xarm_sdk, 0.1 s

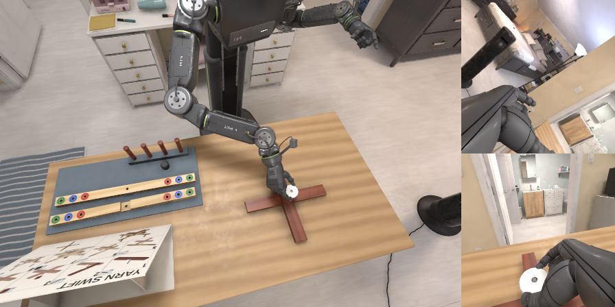R 686 -152 93, 51 48 -71, 70 -72 1, 24, tips 13 14 104, 12 64 105, 5 38 55, -8 35 49, -18 34 44. L 352 366 268, 67 -74 3, -74 -65 19, 61, tips 13 11 103, 13 -89 104, 5 -37 62, -8 -34 56, -18 -33 50. Base. Camera 798 -442 767, -43 23 -88, 45 89 1
right.set_servo_cartesian([685.6, -152.2, 93.2, 179.2, -44.6, 44.8])
right.set_gripper_position(250)
right.move_thumb(13.0, 14.5, 104.3)
right.move_index(12.1, 64.0, 105.2)
right.move_middle(5.3, 37.6, 55.4)
right.move_ring(-8.4, 34.9, 48.8)
right.move_little(-17.8, 34.1, 44.1)
left.set_servo_cartesian([351.7, 366.0, 268.1, 80.4, -78.7, 51.3])
left.set_gripper_position(640)
left.move_thumb(12.7, 10.6, 103.2)
left.move_index(12.7, -88.8, 103.8)
left.move_middle(5.0, -36.5, 62.5)
left.move_ring(-7.9, -33.9, 55.7)
left.move_little(-17.7, -32.6, 50.2)
base.move(0.0, 0.0, 0.0)

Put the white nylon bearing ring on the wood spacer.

right.set_servo_cartesian([685.5, -152.7, 85.4, 179.2, -44.5, 44.8])
right.set_gripper_position(92)
right.move_thumb(13.2, 21.1, 103.3)
right.move_index(12.8, 57.5, 104.3)
right.move_ring(-8.5, 34.9, 48.9)
right.move_little(-17.5, 34.1, 44.2)
left.set_servo_cartesian([351.6, 366.0, 268.1, 80.2, -78.8, 51.4])
left.set_gripper_position(637)
left.move_thumb(12.6, 10.3, 103.3)
left.move_index(12.6, -89.0, 104.2)
left.move_middle(4.9, -36.9, 62.4)
left.move_ring(-8.0, -33.9, 55.5)
left.move_little(-18.3, -32.3, 50.3)
